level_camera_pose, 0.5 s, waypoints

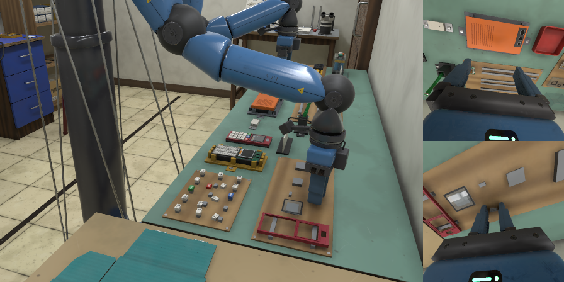R 234 424 649, 0 100 0, 47 0 88, 25. L 257 303 1243, 0 100 0, 36 0 93, 94. Base. Camera 440, 1 42 91, 100 -2 0
R558606412500600500547500588025 L564576561500600500536500593094 B500500500

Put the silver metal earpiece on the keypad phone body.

R558606412500600500547500588000
